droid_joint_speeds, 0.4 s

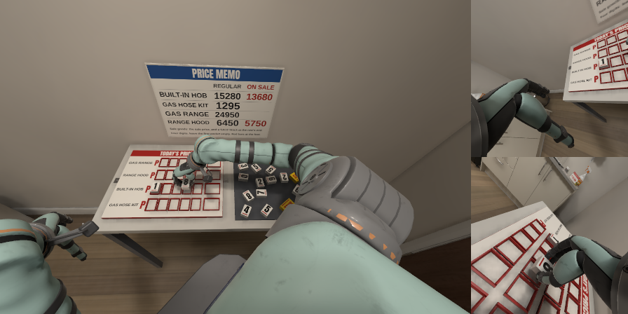R joints 23 51 -33 108 73 -64 13, 441 -209 57, 0 0 -100, 71 71 0, 24, tips 13 21 104, 18 58 105, 3 58 105. L joints 26 -8 -21 131 57 -165 91, 397 82 218, 0 0 -100, -100 0 0, 81, tips 13 10 103, 18 -89 104, 3 -90 105. Torso joints 305. Base. Head -47 47. Camera 81 -60 631, 42 -50 -76, -73 -69 5

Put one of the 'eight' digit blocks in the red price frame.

[0.01, -0.01, -0.02, -0.03, 0.01, 0.00, -0.02, 0.89, -0.002, -0.006, 0.000, 0.000, 0.000, 0.000, -0.001, 0.004, 0.001, 0.00, 0.00, 0.00, 0.00, 0.00, 0.00, 0.00, 0.00, 0.000, 0.000, 0.000, 0.000, 0.000, 0.000, 0.000, 0.000, 0.000, 0.000, 0.000, 0.000, 0.000, 0.00, 0.00]
